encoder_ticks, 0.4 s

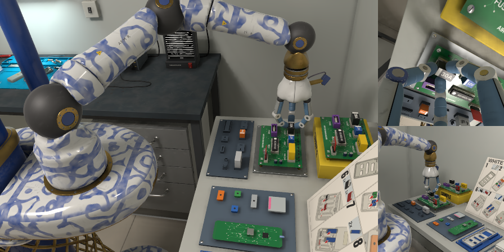R joints -57 70 -63 71 61 73 92, 579 259 45, 0 0 -100, -13 -99 0, 16, tips 0 -15 146, 15 8 145, -15 7 146. Torso joints 521. Base. Camera 446 -527 629, -16 79 -59, 99 12 -11
1399,2843,1334,2858,2742,2876,3100,16,0,-15,146,15,8,145,-15,7,146,521,0,0,2048

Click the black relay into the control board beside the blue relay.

1279,2736,1247,2996,2700,2832,3079,53,0,-36,146,33,19,147,-31,18,146,523,0,0,2048
